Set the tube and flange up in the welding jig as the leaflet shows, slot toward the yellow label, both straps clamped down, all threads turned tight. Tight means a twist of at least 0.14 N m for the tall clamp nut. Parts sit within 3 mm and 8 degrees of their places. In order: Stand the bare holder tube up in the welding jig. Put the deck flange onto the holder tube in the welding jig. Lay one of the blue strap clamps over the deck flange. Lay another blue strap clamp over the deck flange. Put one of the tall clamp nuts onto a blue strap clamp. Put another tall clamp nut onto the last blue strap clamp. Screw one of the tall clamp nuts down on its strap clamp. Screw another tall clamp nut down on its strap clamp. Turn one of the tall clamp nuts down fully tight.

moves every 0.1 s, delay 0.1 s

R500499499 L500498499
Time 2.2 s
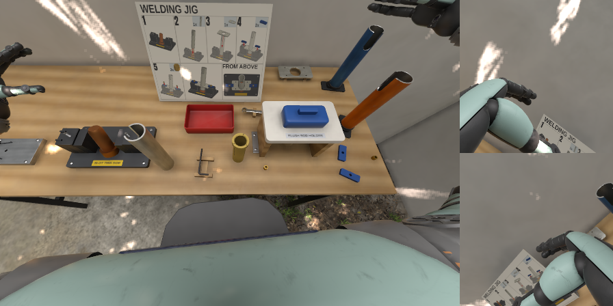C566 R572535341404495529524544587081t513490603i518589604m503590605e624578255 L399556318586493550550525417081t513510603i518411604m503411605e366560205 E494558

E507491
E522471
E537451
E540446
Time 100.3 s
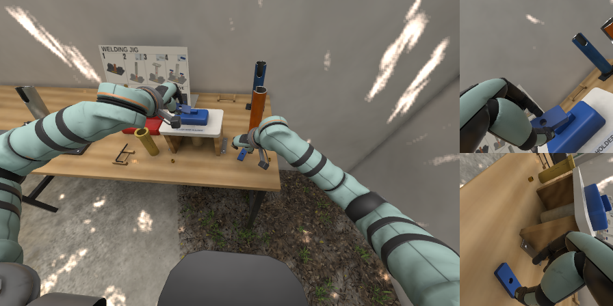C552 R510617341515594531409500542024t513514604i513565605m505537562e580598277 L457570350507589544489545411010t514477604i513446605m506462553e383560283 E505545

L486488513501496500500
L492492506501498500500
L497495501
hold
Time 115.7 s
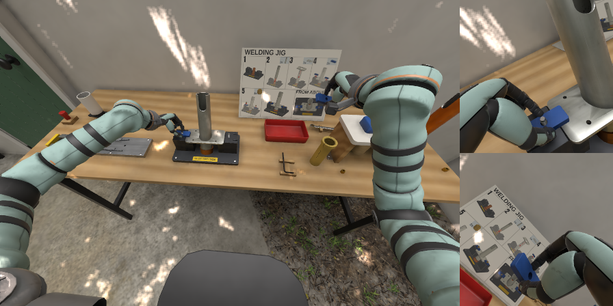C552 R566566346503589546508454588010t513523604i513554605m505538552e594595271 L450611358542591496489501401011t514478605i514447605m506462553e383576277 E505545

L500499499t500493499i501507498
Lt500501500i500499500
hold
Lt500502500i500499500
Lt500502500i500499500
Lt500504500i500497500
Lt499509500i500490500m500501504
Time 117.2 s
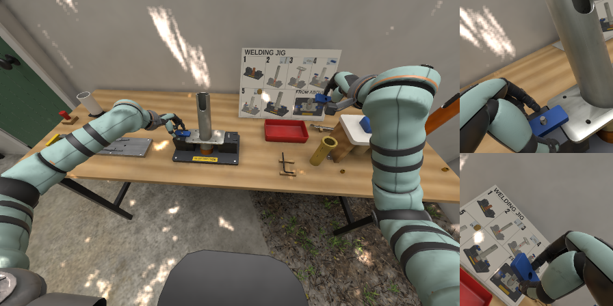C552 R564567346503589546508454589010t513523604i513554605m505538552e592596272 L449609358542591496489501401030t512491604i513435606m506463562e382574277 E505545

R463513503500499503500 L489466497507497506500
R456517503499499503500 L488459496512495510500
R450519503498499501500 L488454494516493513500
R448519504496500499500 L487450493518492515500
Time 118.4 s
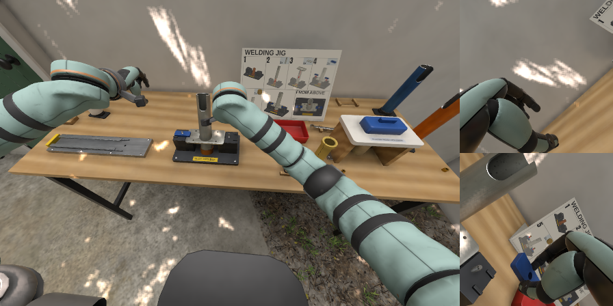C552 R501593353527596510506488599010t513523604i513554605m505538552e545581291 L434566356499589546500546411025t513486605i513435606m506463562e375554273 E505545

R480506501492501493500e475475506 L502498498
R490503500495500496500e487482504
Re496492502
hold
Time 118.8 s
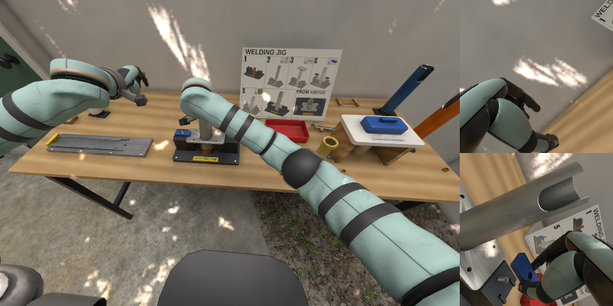C552 R494596354537593500507498600010t513523604i513554605m505538552e538574292 L435566356499589546501546411025t513486605i513435606m505463562e376554273 E505545

hold
hold
R501499499
R501502499
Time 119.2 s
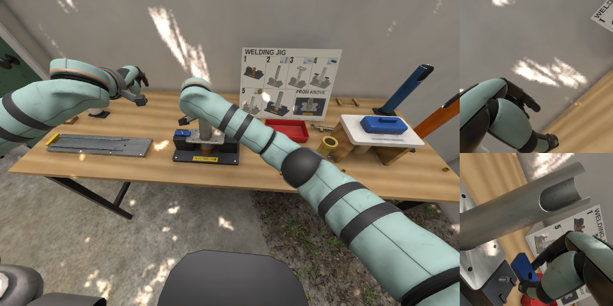C552 R493596354536593500507498600010t513523604i513554605m505538552e538574293 L434566356499589546500546411025t513486605i513435606m505463562e375554273 E505545

R502503498500501501500
R502503498
R502504498501501500500
R502504498
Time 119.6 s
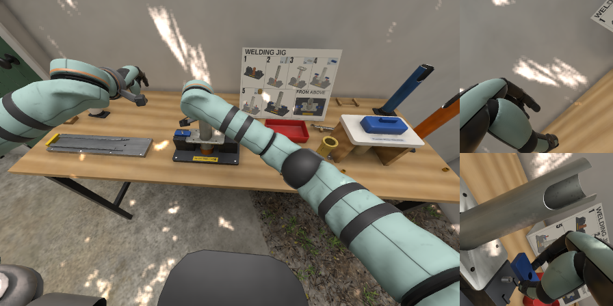C552 R494598354536593499508498600010t513523604i513554605m505538552e538575292 L434566356499589546500546411025t513486605i513435606m506463562e375554273 E505545

R502503499
R503503499500501500500
R503504498
R502504498
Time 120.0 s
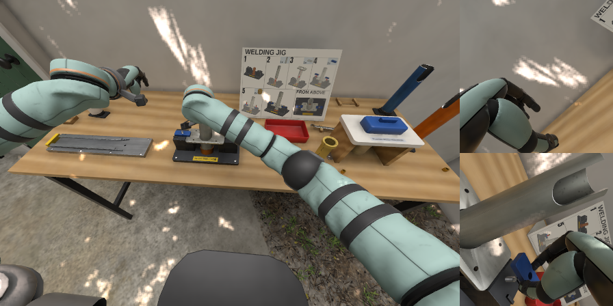C552 R494601354536593499509497600010t513523604i513554605m505538552e539577292 L434566356499589546500546411025t513486605i513435606m506463562e375554273 E505545

R502503499
R502503499500501500500
R502504498
R501504498
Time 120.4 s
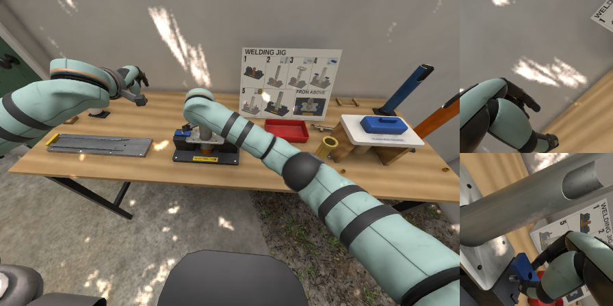C552 R495603354536593499510497599010t513523604i513554605m505538552e539577292 L434566356499589546500546411025t513486605i513435606m506463562e375554273 E505545

R501503499
R501503499
R501503498
R501503498
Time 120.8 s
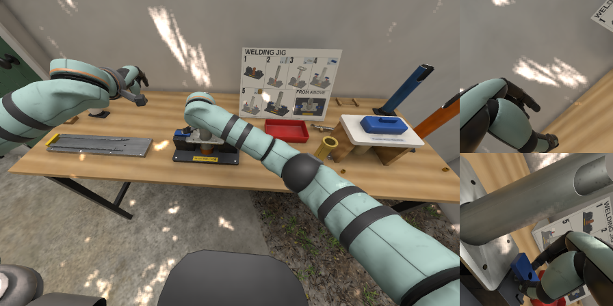C552 R495606354536593499510497599010t513523604i513554605m505538552e539578291 L434566356499589546500546411025t513486605i513435606m506463562e375554273 E505545

R501504498
R501498499
R502496499
hold
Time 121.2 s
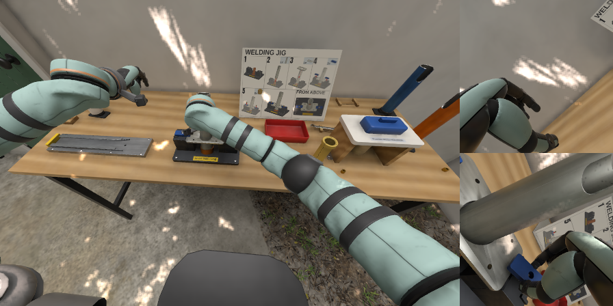C552 R495606354536593499510497599010t513523604i513554605m505538552e539578291 L435566356499589546500546411025t513486605i513435606m506463562e376554273 E505545

hold
hold
hold
R500492498e500493503
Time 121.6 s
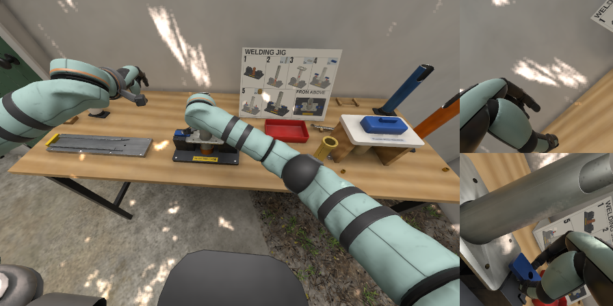C552 R495606354536593499510497599010t513523604i513554605m505538552e539578291 L434566356499589546500546411025t513486605i513435606m506463562e375554273 E505545

R499485498501500500500e500487505
R497481498e497487505
R496479497e493488503
R496482496500501500500e493489502
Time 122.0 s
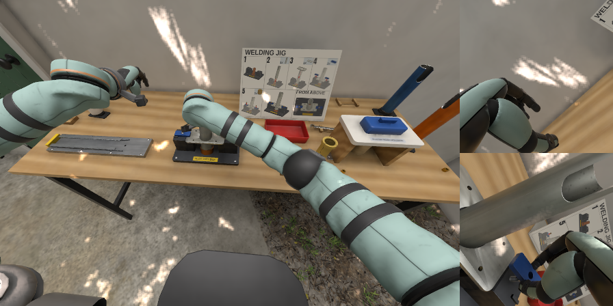C552 R494602354536593500510496599010t513523604i513554605m505538552e539575293 L434566356499589546500546411025t513486605i513435606m505463562e375554273 E505545

R497486497e495489503
R499492498
hold
hold
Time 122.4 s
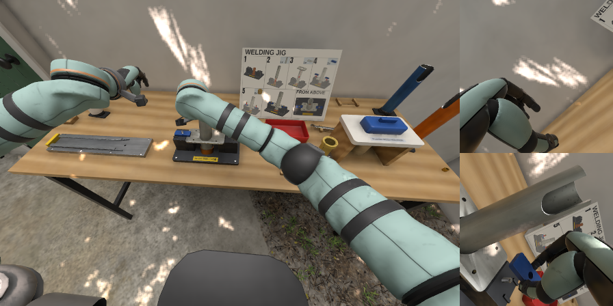C552 R492596353536593499511496599010t513523604i513554605m505538552e537572294 L434566356499589546500546411025t513486605i513435606m506463562e375554273 E505545

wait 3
R501498498
hold
hold
R502499498
R503501498500499502500
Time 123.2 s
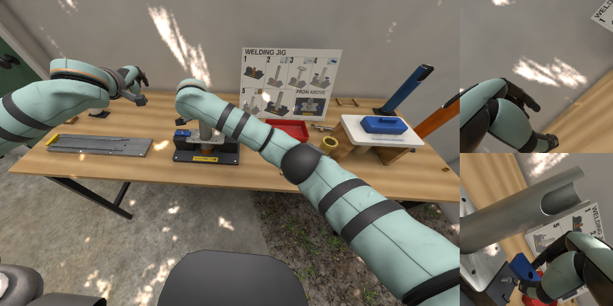C552 R492596353536593499511496599010t513523604i513554605m505538552e537572293 L434566356499589546500546411025t513486605i513435606m506463562e375554273 E505545

R504503498500499503500
R504503499500500503500
R504503499499500504500
R503503498499499504500
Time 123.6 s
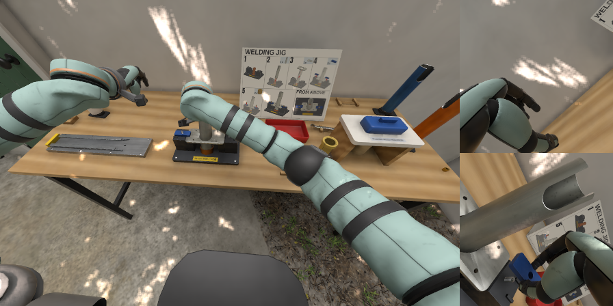C552 R493599353532595499510498599010t513523604i513554605m505538552e540574293 L434566356499589546500546411025t513486605i513435606m506463562e375554273 E505545

R503503498500499503500
R504503499500500503500
R504503499500500504500
R503503499500499504500
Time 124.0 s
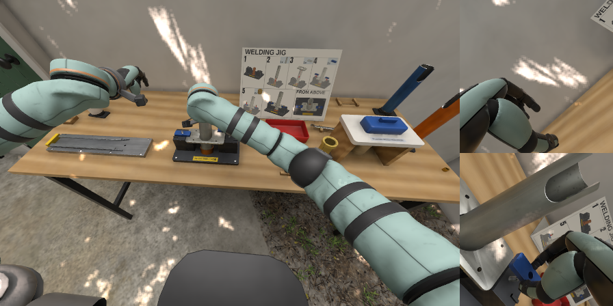C552 R494601353527596499510498600010t513523604i513554605m505538552e543575293 L434566356499589546500546411025t513486605i513435606m506463562e375554273 E505545

R503503499499499504500
R504503498499499503500
R503504498500500503500
R502504499500500502500
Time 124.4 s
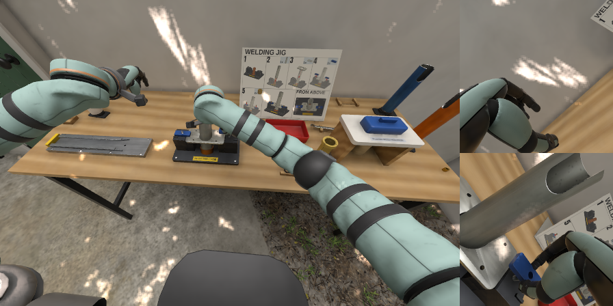C552 R495603353522598499508499600010t513523604i513554605m505538552e546578293 L434566356499589546500546411025t513486605i513435606m506463562e375554273 E505545

R502503499
R502503499
R501503499
R501503498
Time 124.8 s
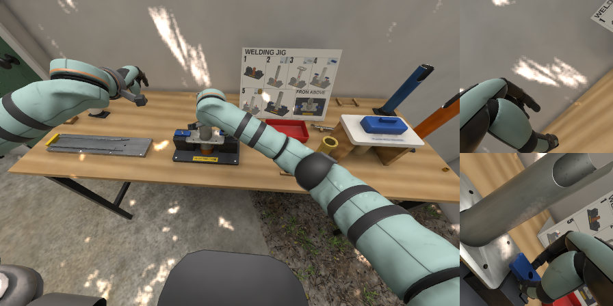C552 R495605353521598498508500600010t513523604i513554605m505538552e547579293 L434566356499589546500546411025t513486605i513435606m506463562e375554273 E505545

R501503498500500501500
R501504498
R501497499500500500500
R502496499
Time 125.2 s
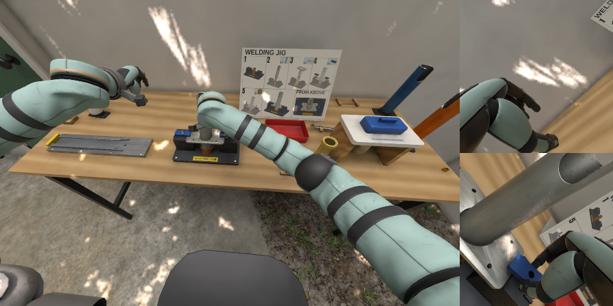C552 R495606353521598499508500600010t513524604i513555605m505538552e547579293 L434566356499589546500546411025t513486605i513435606m506463562e375554274 E505545

hold
hold
hold
hold
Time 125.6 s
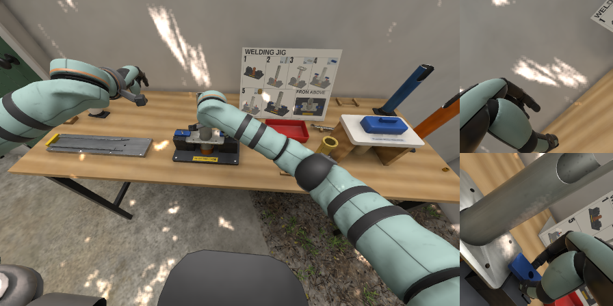C552 R495606353521598498508500600010t513524604i513555605m505538552e547579292 L434566356499589546500546411025t513486605i513435606m506463562e375554273 E505545

R500492499
R500485499
R500480498
R499478498
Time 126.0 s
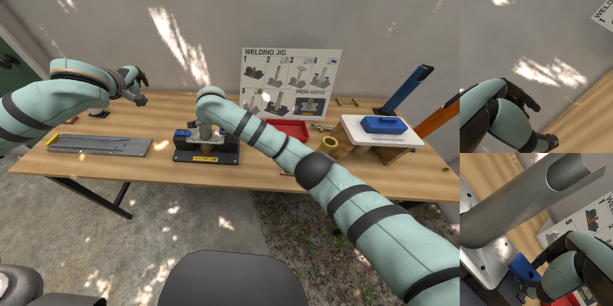C552 R495601353521598498508500600010t513524604i513555605m505538552e546578293 L434566356499589546500546411025t513486605i513435606m506463562e375554273 E505545

R499481499
R500486499
R500492498
hold
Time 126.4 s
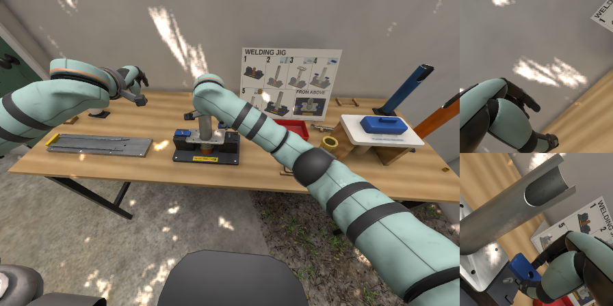C552 R494596353521598498508500600010t513524604i513555605m505538552e545575294 L434566356499589546500546411025t513486605i513435606m506463562e375554273 E505545

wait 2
R501499499
R502501499501501500500
R502503499501502500500
R502504499500502501500
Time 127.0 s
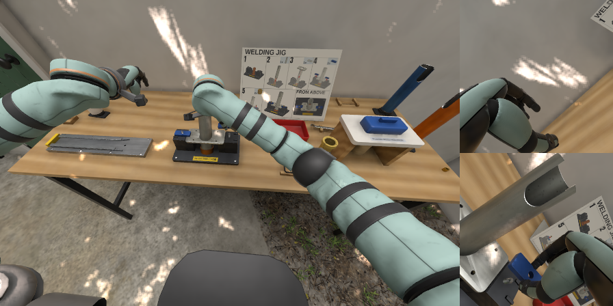C552 R494597353521598499510499600010t513524604i513555605m505538552e545576294 L434566356499589546500546411025t513486605i513435606m506463562e375554273 E505545

R502504499500502501500
R502503499501502500500
R502503498501502500500
R502504498
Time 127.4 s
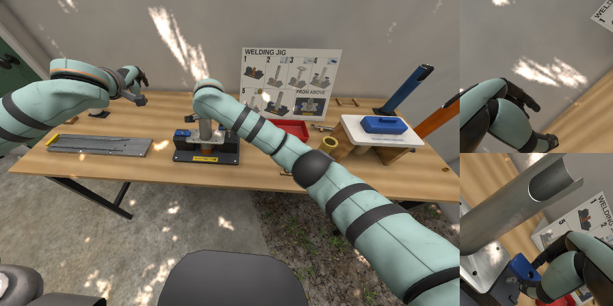C552 R495599354520598499512499599010t513524604i513555605m505538552e545577293 L434566356499589546500546411025t513486605i513435606m506463562e375554273 E505545

R502504499500502500500
R502503499
R502503499501502501500
R502503499501502501500
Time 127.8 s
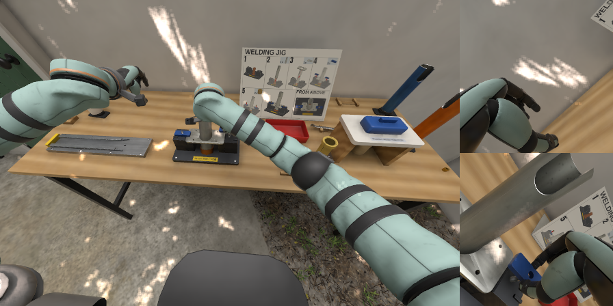C552 R495602354520598498515499599010t513524604i513555605m505538552e545578293 L434566356499589546500546411025t513486605i513435606m506463562e375554273 E505545

R502504499
R501504498500501500500
R501503498t500515496
R501503499
